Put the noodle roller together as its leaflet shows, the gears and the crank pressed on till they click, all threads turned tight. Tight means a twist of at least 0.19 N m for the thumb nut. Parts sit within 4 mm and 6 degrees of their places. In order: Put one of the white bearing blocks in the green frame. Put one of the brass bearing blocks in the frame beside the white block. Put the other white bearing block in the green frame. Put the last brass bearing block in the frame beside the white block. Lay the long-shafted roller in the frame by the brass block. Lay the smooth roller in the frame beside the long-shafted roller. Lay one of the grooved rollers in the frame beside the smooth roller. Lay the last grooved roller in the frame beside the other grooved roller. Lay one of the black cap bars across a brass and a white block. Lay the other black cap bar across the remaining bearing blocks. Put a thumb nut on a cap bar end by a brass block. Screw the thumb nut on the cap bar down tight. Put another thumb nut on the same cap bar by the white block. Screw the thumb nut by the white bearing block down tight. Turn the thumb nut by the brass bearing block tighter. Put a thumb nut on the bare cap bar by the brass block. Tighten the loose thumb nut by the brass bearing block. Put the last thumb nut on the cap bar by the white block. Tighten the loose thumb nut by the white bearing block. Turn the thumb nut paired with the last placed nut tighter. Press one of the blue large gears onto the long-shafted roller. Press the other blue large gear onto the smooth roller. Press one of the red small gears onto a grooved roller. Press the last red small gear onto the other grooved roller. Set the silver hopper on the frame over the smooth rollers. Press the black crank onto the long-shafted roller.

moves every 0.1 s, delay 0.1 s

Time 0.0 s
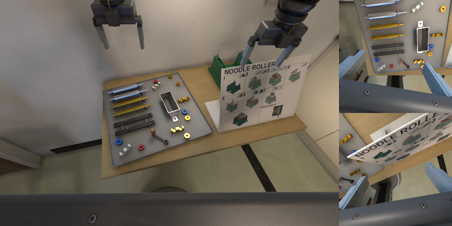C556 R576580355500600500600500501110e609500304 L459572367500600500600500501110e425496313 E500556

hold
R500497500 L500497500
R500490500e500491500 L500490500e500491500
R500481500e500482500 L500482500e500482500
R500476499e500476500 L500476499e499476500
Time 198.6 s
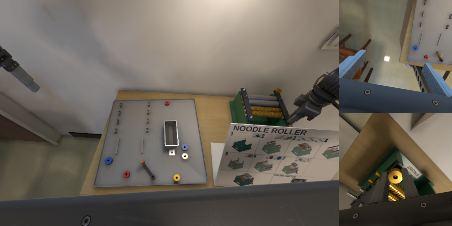C556 R629634332500600500430500428024e650543280 L393573319500600500599500489110e362498265 E497556

R500500499500560500500e500502500
R500500499500560500500
R499500499500560500500
R499500499500560500500e500501500
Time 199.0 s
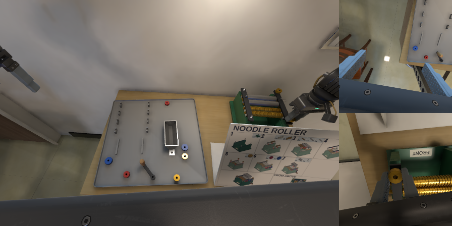C556 R629634332500600500400500504024e650544280 L393573319500600500599500489110e362498265 E497556

R499500499500560500500
R499500499500561500500
R499500499500560500500
R499500499500560500500e500500499
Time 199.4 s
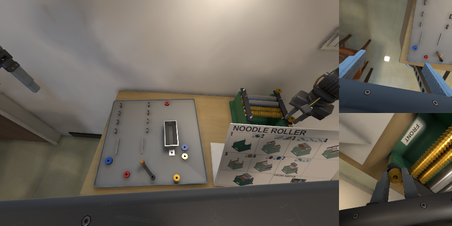C556 R629635332500600500436500577024e650545280 L393573319500600500599500489110e362498265 E497556

R499500499500560500500
R499500499500559500500
R499500499500553500500
R499500499500544500513
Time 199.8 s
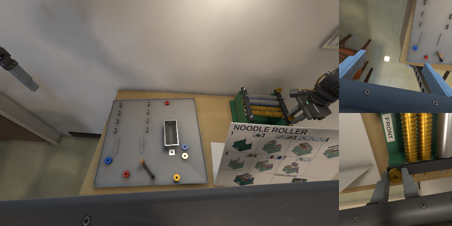C556 R629634332500600500514500599024e650545279 L393572319500600500599500489110e362497265 E497556

R499500500500527500500
hold
hold
R500500500500497500500
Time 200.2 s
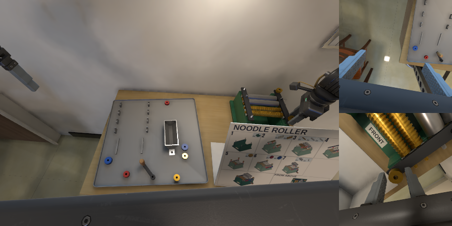C556 R629634332500600500553500585037e651546279 L393572319500600500599500489110e362497265 E497556

R500500500500484500500
R500500500500468500500e500496500
R500499500500453500500
R500499500500444500500
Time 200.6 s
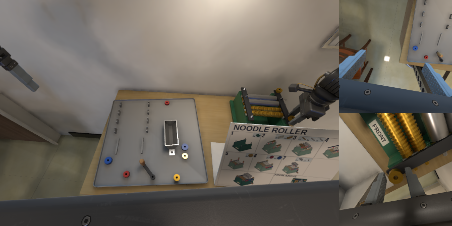C556 R629634332500600500533500594037e650545279 L393572319500600500599500489110e362497265 E497556

R500500500500440500500
R500500500500441500500e499496502
R500500500500441500500
R500500500500439500500
